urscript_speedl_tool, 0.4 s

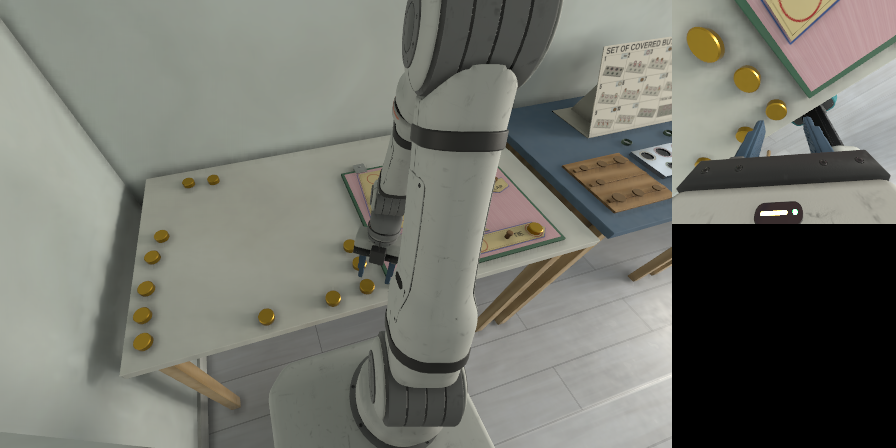R 93 653 363, -6 97 -23, 95 -1 -30, 54. Base. Camera 717, 0 78 62, 100 0 0

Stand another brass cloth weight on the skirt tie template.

speedl(in_tool([-0.013, -0.023, 0.014, 0.00, 0.00, 0.00]), a=5)
rq_move(129)
set_base([0.000, 0.000, 0.000])
